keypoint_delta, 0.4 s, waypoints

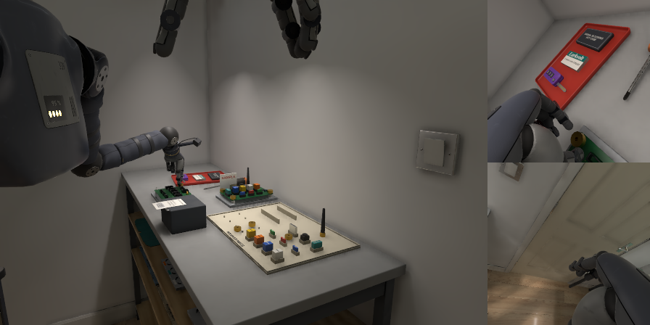R -10 -40 304, 0 100 0, 100 0 6, 96, tips 15 -12 123, 21 106 124, 4 106 125, -13 107 122, -28 104 102. L -262 359 1305, 1 100 0, 4 0 -100, 16, tips 15 -25 125, 15 -68 125, 6 -44 73, -10 -41 65, -22 -39 59. Base. Camera 414, 0 21 98, 100 0 0

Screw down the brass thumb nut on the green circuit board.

R500500500 L501501502519501512475501483t500500500i500501500m500501501r500501501l501500499 B500500500
